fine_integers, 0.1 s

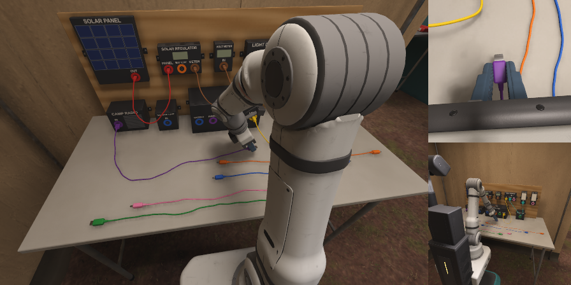R 473 -73 52, 5 -50 -87, -99 -11 0, 17. Base. Head -8 44. Camera 5 138 550, 71 -10 -70, -14 -99 0
47347,-7283,5240,20433,-18217,5446,1676,0,0,0,-1412,7688

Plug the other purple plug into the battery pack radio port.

42819,-5860,6425,22069,-16573,5782,0,0,0,0,-1415,7689
